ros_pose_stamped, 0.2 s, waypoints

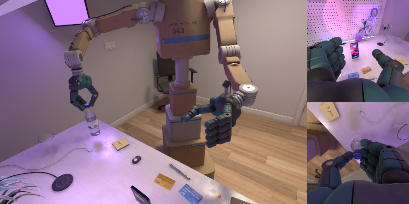R 282 -647 237, 1 -1 -100, 16 -99 1, 19, tips 0 -27 180, 43 18 183, 14 18 183, -14 18 183, -43 18 183. L 698 -117 292, 41 -90 -16, -91 -42 0, 94, tips 0 61 180, 43 -58 183, 14 -58 183, -14 -58 183, -43 -58 183. Camera 1176 -300 639, -90 5 -44, 9 99 -8
right_pose: {position: {x: 0.2818, y: -0.6472, z: 0.2369}, orientation: {x: 0.997, y: 0.079, z: 0.002, w: 0.007}}
right_gripper: {position: 0.0195}
right_thumb: {thumb_x: 0.0000, thumb_y: -0.0272, thumb_z: 0.1799}
right_index: {index_x: 0.0427, index_y: 0.0181, index_z: 0.1834}
right_middle: {middle_x: 0.0142, middle_y: 0.0182, middle_z: 0.1834}
right_ring: {ring_x: -0.0142, ring_y: 0.0182, ring_z: 0.1834}
right_little: {little_x: -0.0427, little_y: 0.0181, little_z: 0.1834}
left_pose: {position: {x: 0.6984, y: -0.1169, z: 0.2922}, orientation: {x: 0.642, y: -0.412, z: 0.545, w: 0.348}}
left_gripper: {position: 0.0939}
left_thumb: {thumb_x: 0.0000, thumb_y: 0.0613, thumb_z: 0.1801}
left_index: {index_x: 0.0427, index_y: -0.0584, index_z: 0.1835}
left_middle: {middle_x: 0.0142, middle_y: -0.0584, middle_z: 0.1835}
left_ring: {ring_x: -0.0142, ring_y: -0.0584, ring_z: 0.1835}
left_little: {little_x: -0.0427, little_y: -0.0584, little_z: 0.1835}

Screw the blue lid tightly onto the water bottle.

right_pose: {position: {x: 0.2813, y: -0.6466, z: 0.2362}, orientation: {x: 0.997, y: 0.078, z: 0.001, w: 0.007}}
right_gripper: {position: 0.0045}
right_thumb: {thumb_x: 0.0000, thumb_y: -0.0052, thumb_z: 0.1716}
right_index: {index_x: 0.0427, index_y: 0.0084, index_z: 0.1796}
right_middle: {middle_x: 0.0142, middle_y: 0.0069, middle_z: 0.1791}
right_ring: {ring_x: -0.0142, ring_y: 0.0070, ring_z: 0.1791}
right_little: {little_x: -0.0427, little_y: 0.0083, little_z: 0.1796}
left_pose: {position: {x: 0.6981, y: -0.1169, z: 0.2922}, orientation: {x: 0.642, y: -0.411, z: 0.545, w: 0.348}}
left_gripper: {position: 0.0949}
left_thumb: {thumb_x: 0.0000, thumb_y: 0.0619, thumb_z: 0.1801}
left_index: {index_x: 0.0427, index_y: -0.0586, index_z: 0.1837}
left_middle: {middle_x: 0.0142, middle_y: -0.0592, middle_z: 0.1835}
left_ring: {ring_x: -0.0142, ring_y: -0.0590, ring_z: 0.1833}
left_little: {little_x: -0.0427, little_y: -0.0592, little_z: 0.1833}
